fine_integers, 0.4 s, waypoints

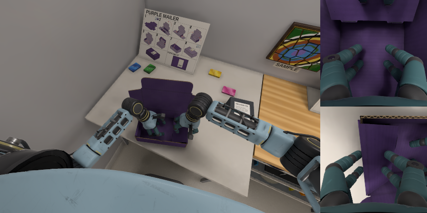R 393 -36 883, -2 12 -99, -10 99 12, 40, tips 19 -28 131, 19 28 131, -19 24 130, -19 -29 132. L 382 80 847, 5 -49 -87, -99 -11 0, 43, tips 19 30 131, 19 -30 131, -19 -30 131, -19 29 131. Base. Head 13 59. Camera 115 14 1516, 50 12 -86, 23 -97 0
39308,-3587,88256,1629,-31163,-1843,3997,1916,-2832,13120,1857,2785,13055,-1857,2431,13017,-1857,-2920,13167,38250,7950,84692,20423,-18302,5434,4292,1855,2960,13075,1857,-2952,13082,-1857,-2956,13084,-1857,2923,13096,0,0,0,2352,10267

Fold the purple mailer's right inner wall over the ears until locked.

39514,-3720,86668,1500,-31345,80,2602,1823,-2181,13024,1857,1986,12955,-1857,1729,12913,-1857,-1928,12955,38164,7990,83798,20371,-18316,5503,4299,1855,2955,13078,1857,-2931,13087,-1857,-3435,13185,-1857,3625,13296,0,-5,0,2351,10264
